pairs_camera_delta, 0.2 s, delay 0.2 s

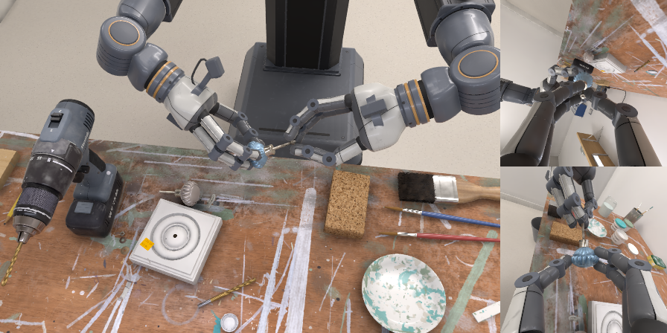R 2 -25 645, 78 61 11, -25 47 -84, 30, tips 0 -25 145, 12 23 146, -12 22 146. L 72 -36 622, -88 29 39, 20 95 -24, 1, tips 0 10 146, 12 -6 147, -12 -10 147. Camera 660, -6 -53 -85

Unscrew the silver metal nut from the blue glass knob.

R: position x=+0 y=+0 z=+0 rotation rx=+0.0 ry=+0.0 rz=+0.0 grip=-15 thumb thumb_x=+0 thumb_y=+29 thumb_z=-12 index index_x=+0 index_y=-24 index_z=-9 middle middle_x=+0 middle_y=-26 middle_z=-13 | L: position x=-2 y=-5 z=-1 rotation rx=+47.1 ry=-15.4 rz=-21.1 grip=-1 thumb thumb_x=+0 thumb_y=-8 thumb_z=-4 index index_x=+0 index_y=+6 index_z=-3 middle middle_x=+0 middle_y=+9 middle_z=-4
